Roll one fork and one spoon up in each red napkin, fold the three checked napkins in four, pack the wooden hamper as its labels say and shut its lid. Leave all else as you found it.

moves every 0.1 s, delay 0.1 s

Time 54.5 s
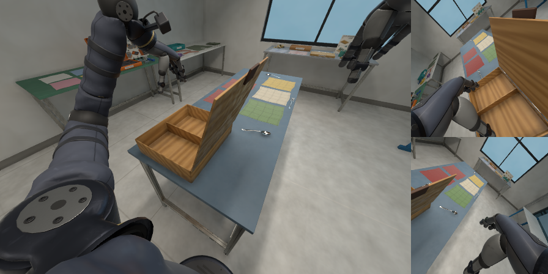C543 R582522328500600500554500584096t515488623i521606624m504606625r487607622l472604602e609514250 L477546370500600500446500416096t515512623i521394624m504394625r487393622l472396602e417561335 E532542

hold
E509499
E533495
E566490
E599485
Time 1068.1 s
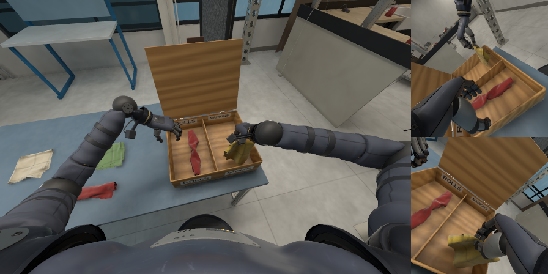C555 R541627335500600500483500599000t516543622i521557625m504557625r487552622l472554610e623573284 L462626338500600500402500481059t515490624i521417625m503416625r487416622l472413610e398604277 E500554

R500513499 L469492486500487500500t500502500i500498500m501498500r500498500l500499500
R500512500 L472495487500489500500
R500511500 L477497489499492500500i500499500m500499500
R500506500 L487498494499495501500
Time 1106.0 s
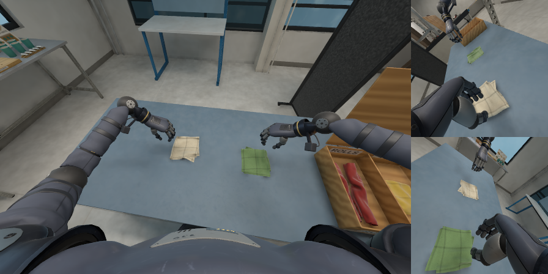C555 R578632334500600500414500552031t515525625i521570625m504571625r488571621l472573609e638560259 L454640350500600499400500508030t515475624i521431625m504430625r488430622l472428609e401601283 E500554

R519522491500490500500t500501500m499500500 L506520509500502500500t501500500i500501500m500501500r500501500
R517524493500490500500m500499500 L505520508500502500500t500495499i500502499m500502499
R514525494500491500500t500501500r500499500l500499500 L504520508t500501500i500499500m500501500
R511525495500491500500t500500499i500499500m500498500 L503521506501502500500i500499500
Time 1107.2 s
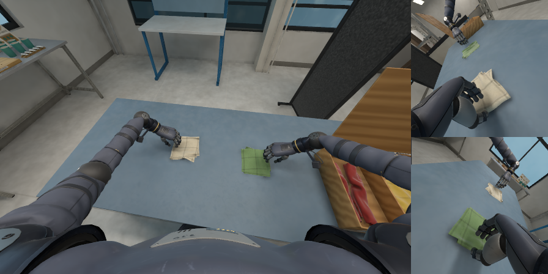C555 R592665329494600501401494514028t515525624i521568625m504568625r488569621l472571609e634573266 L458668357507600498401507513028t515474624i521432625m504432625r488431621l472429609e415606289 E500554

R500521501500497502500 L500515500
R500518501500498501500 L500513500
R500515500 L500511499
R500509500 L499506499
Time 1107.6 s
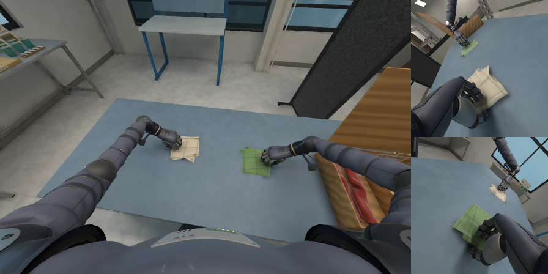C555 R592673330491600500401491509028t515525624i521568625m504568625r488569621l472571609e629580269 L458673357508600498401509513028t515474624i521432625m504432625r488431621l472429609e419607291 E500554

hold
L500503500
hold
hold
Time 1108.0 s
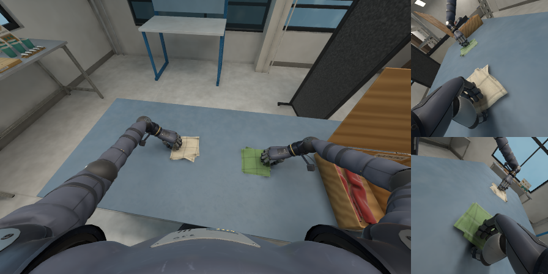C555 R592674330492600501401492509027t515526624i521568625m504568625r488569621l472571609e629581270 L458675357508600499401508513027t515474624i521432625m504432625r488431621l472429609e420607291 E500554

R499503499r499497500l501497500 L501502500500500499500t500499500i500502500m500502500r500502500l500503500
R498503499t500504500i500498500m500499500r499494500l501494500 Lt500497500i500501500r500506500l500506500
R497503500500500499500t501509498i500495499m500498499 L502502499500500501500t500491498i500504499m500503499
R496502500500500497500t501511497i500494498m500497499 L504502499500500504500t501484496i500507498m500504498r500504500l500504500
R495501500499500493500t501514496i500493498m500496499r500498500l500498500 L505500499501500507500t501485495i500508498m500504498r500502500
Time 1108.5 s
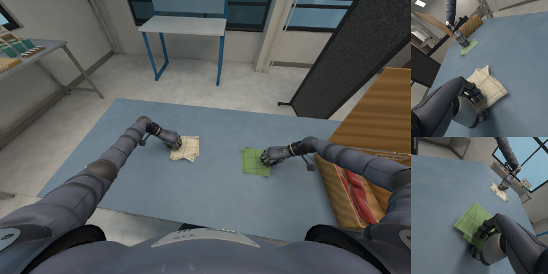C555 R591675330493600501401493509023t515528624i521565625m504567625r487564621l473566609e629581270 L458675357508600499401508513022t515471624i521434625m504434625r488436622l472434609e419607291 E500554

R496499500499501490500t501511497i500494498m500496499e502488506 L504498500501500510500t501490497m500503499r500502500l500502500
R496498500499501488500i500496499r500498500l500498500 L503498499501500512500i500503500m500502500r500502500l500502500
R496498500499500488500i500497500m500498500l500498500 L504498500502500511500i500502500m500502500r500502500l500502500
R496499501499500489500t500503499i500497500m500498500r500498500l500498500 L504499500502500511500t500498500i500502500m500502500r500502500l500502500
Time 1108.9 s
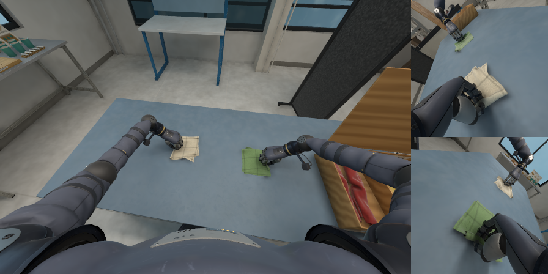C555 R590675330506600499401506510004t516542620i521559623m504563623r487561621l473564609e629577272 L459675357494600500401494513002t516457620i521441623m504438623r488439622l472437609e419607290 E500554

R496499501499500490500t500503499m500498500r500498500l500498500 L504499500501500510500t500497500i500503499m500503500r500502500l500502500
R496500500499500493500t500504499i500496499m500498500r500498500l500498500 L504499499501500507500r500502500l500502500
R497500500m500498500r500498500l500498500 L503500499t500496499i500504499m500502500r500503500l500502500
R498500500500499502500t501505499i500496499m500498500l500498500 L501501499500500498500m500502500l500502500
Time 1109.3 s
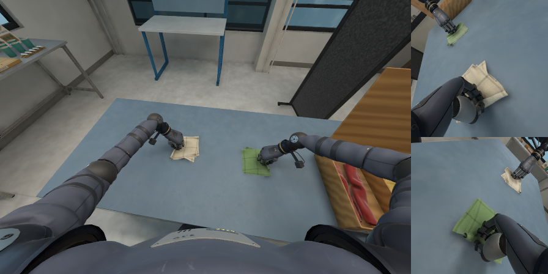C555 R589674330520598498403520510001t516543620i521557623m504560623r487559621l473561609e629574275 L460674357480598503403480513000t516456620i521442623m504441624r488441622l472439609e419607291 E500554

R499500500501500505500r500498500 L501501500499500495500t500496499m500502500r500502500l500502500
R500501500501500507500i500495499m500498500l500498500 L500501500499500493500t500495499i499505499m500502500
R500501500501500508500t500506498r500498500 L501500500499500492500r500501500l501502500
R500501500i499494499m500498500 Lt500494498i500506499m500502500r500502500
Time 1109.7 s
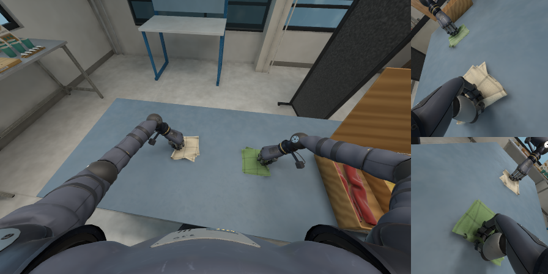C555 R588674330514599499402514510000t516543621i521557624m504558624r487557621l472559609e629575274 L461674357486599502402486513000t516456621i521442624m504443624r488444622l472442609e419607290 E500554

Ri499494498r500498500l500499500 L500500500500500498500i500507498m500502500r500502500l500502500
Rt501507498m500498500l500499500 Lt501493498m500502500r500502500
Ri500494498l500498500 Li499508497m500502499r500502500l500502500
Rt501508497m500498499
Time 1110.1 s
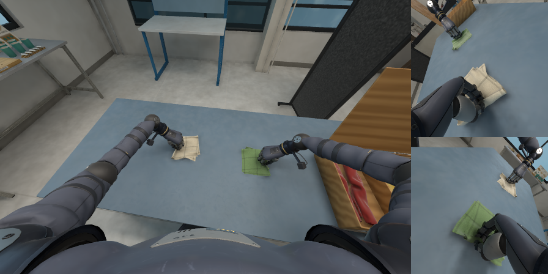C555 R588674330510599499401510510000t516543621i521557624m504557624r487555621l472557609e629576273 L461674357491600502401490513000t516456621i521442625m504445624r488446622l472444609e419607290 E500554

Ri500493498m500497499r500499500 Lt501492497m500502500
Rt501508497
R500500500 Lr500501500
R500499500t501509497i499492497l500499500 L500499500i500509497m500502499l500501500
R500497500500500501500r500499500 L500497500
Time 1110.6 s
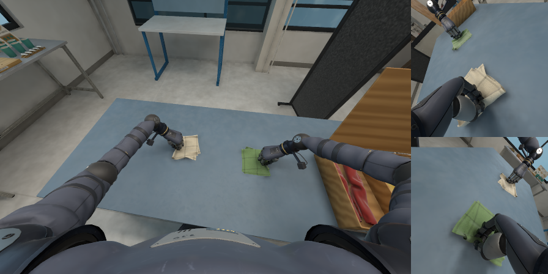C555 R588674330510599499401510510000t516543622i521557625m504556624r487554621l472556609e629576273 L461674357491600502401490513000t516455622i521442625m504446624r488447622l473445609e419607290 E500554

R499494500500500502500 L500494500499500499500
R499491500500500502500 L501491500499500498500
R499489500500500503500m500497499 L501489500500500497500
R499487500500500504500 L501487499500500496500
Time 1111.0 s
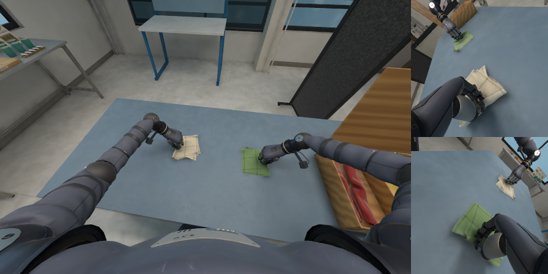C555 R588672330508600499401508510000t516543622i521557625m504556624r487553621l472555609e630575272 L461672356492600501401492513000t516455622i521442625m504446624r488448622l472446609e418607290 E500554

R498486500500500504500 L501487499499500496500
R498487501501500504500 L502487500499500496500
R499489501500500503500t501509496 L501488500500500497500
R499491499500500503500 L501491500500500497500
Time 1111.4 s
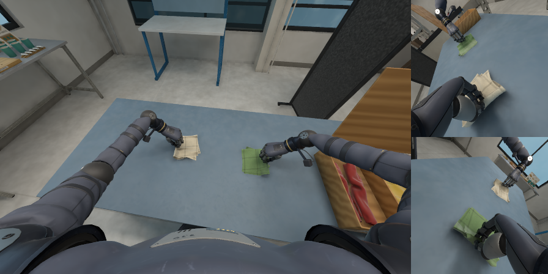C555 R587666331502600500400502510000t516543622i521557625m504556624r487553621l472555609e631574270 L462667356498600500401498513000t516455622i521442625m504446624r488448622l472446609e417607289 E500554

L500495500
hold
hold
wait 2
R500498500 L501499500
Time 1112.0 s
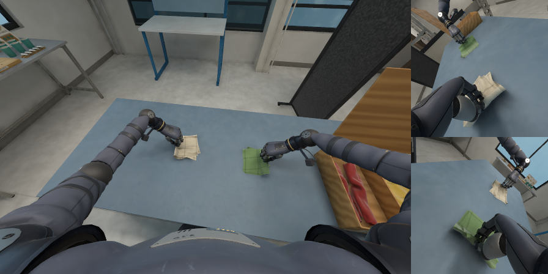C555 R586664330500600500400500510000t516543622i521557625m504556624r487553621l472555609e632573269 L463664356500600500401500513000t516455622i521442625m504446624r488448622l472446609e416606289 E500554

R498492500 L504492499
R497485501e503490500 L506485498
R495480501 L507480498
R493477500 L507478498
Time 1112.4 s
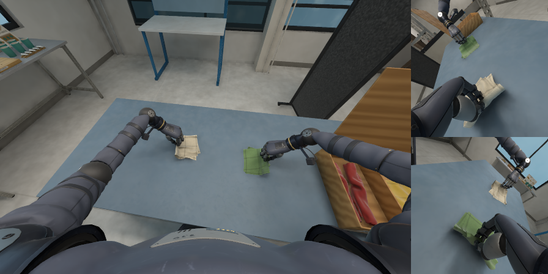C555 R586661330500600500400500510000t516543622i520557625m504556624r487553621l472555609e633571269 L464661356500600500401500513000t516455622i521442625m504446624r488448622l472446609e415606289 E500554

R492475500 L507476498
R492474501 L505474498500499500500e492493503
R490472501499503500500 L503471497500496500500
R488471501499507500500 L500469496499493500500
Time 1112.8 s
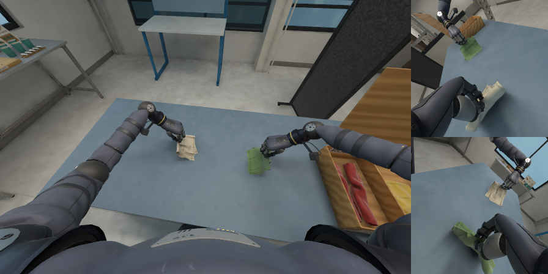C555 R583650331500600500400500510000t516543622i520557625m504556624r487553621l472555609e634567268 L467650355500600500401500513000t516455622i521442625m504446624r488448622l472446609e413604290 E500554

R485468501500509500500 L498467495499490500500
R485467501500511500500 L498465494500489500500
R484467500500512500500 L498466493500488500500
R483469501500512500500 L498469493500487499500
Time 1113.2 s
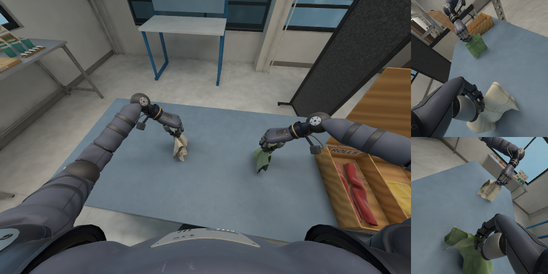C555 R577637331500600500403500522000t516543622i520557625m504556624r487553621l472555609e637562265 L467636353500600500400500499000t516455622i521442625m504446624r488448622l472446609e407602288 E500554

R483474502500512501500 L496475493500486499500
R484478502500513501500e502490498 L495479494500486500500
R485480501500514500500 L495481495500486500500
R485481502500515500500 L494482495500486500500
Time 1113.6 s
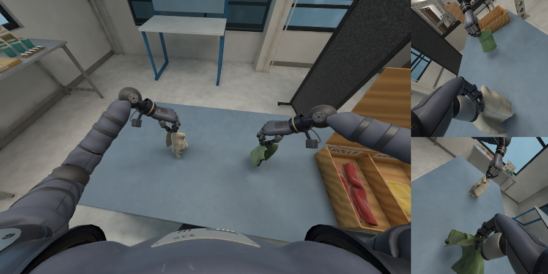C555 R570626332500600500408500540000t516543622i520557625m504556624r487553621l472555609e638558263 L465625350500600500402500479000t516455622i521442625m504446624r488448622l472446609e402601285 E500554

R486483501500515500500 L493483494499486500500
R486484501500514500500 L492484494499486500500
R486485502500515500500 L491486495500486500500
R486486502500515500500 L490487496500486500500
